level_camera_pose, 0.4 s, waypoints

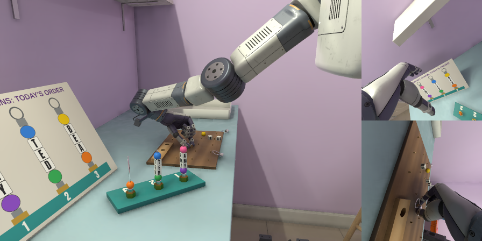R 24 340 942, 50 74 -45, 67 0 74, 2, tips 15 35 125, 15 61 126, 7 44 75, -10 40 66, -22 39 59. L -215 -132 642, 0 100 0, 98 0 -21, 96, tips 15 12 123, 21 -106 124, 4 -106 125, -13 -107 122, -28 -104 102. Camera 364, 0 26 97, 100 2 0
R506585486550574455567500574002t500500500i500500500m500500500r500500500l500500500 L446467411500600500598500479096t500500500i500500500m500500500r500500500l500500500

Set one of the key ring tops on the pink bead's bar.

R506582486550574455566501575000t501508498i501493497m500500497r500500497l501500497
